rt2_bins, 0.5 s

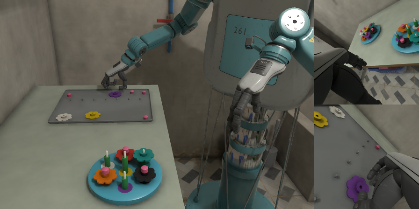R 254 -541 805, 0 0 -100, 76 -65 0, 19, tips 17 23 106, 17 70 108, 6 44 74. L 388 132 990, 0 0 -100, -100 0 0, 96, tips 15 12 123, 21 -106 124, 4 -106 125. Base. Camera 931 357 1290, -65 -61 -44, -69 72 2

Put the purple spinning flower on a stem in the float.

0 130 129 111 128 128 128 205 128 128 128 128 128 128 128 128 128 128 128 128 128 128 128 0 128 128 128 128 128 128 128 128 128 128 128 128
